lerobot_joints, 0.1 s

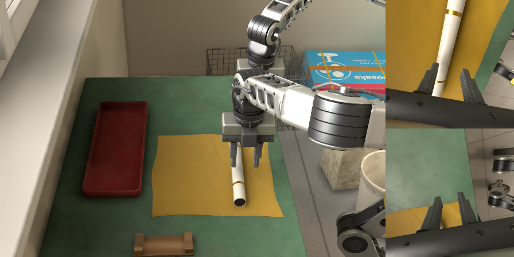R joints 102 31 -111 94 -80 75 -40, 468 -128 852, 0 0 -100, -99 -16 0, 28. L joints 103 20 -116 87 104 -69 -19, 479 78 836, 1 0 -100, -99 -17 -1, 40. Torso joints 330. Base. Camera 440 992 1631, 14 -78 -61, -99 -17 0
{"right_j1.pos": 102.3, "right_j2.pos": 30.8, "right_j3.pos": -111.0, "right_j4.pos": 93.8, "right_j5.pos": -80.0, "right_j6.pos": 75.1, "right_j7.pos": -39.8, "right_grip.pos": 26, "left_j1.pos": 103.4, "left_j2.pos": 20.1, "left_j3.pos": -116.5, "left_j4.pos": 86.9, "left_j5.pos": 104.3, "left_j6.pos": -69.2, "left_j7.pos": -19.0, "left_grip.pos": 37, "t1.pos": 329.9, "forward.pos": 0.0, "left.pos": 0.0, "turn_left.pos": 0.0}

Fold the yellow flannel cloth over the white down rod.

{"right_j1.pos": 100.8, "right_j2.pos": 24.6, "right_j3.pos": -111.5, "right_j4.pos": 93.1, "right_j5.pos": -80.6, "right_j6.pos": 72.9, "right_j7.pos": -34.1, "right_grip.pos": 26, "left_j1.pos": 107.0, "left_j2.pos": 28.5, "left_j3.pos": -119.3, "left_j4.pos": 99.1, "left_j5.pos": 102.3, "left_j6.pos": -67.3, "left_j7.pos": -16.1, "left_grip.pos": 37, "t1.pos": 328.5, "forward.pos": 0.0, "left.pos": 0.0, "turn_left.pos": 0.0}
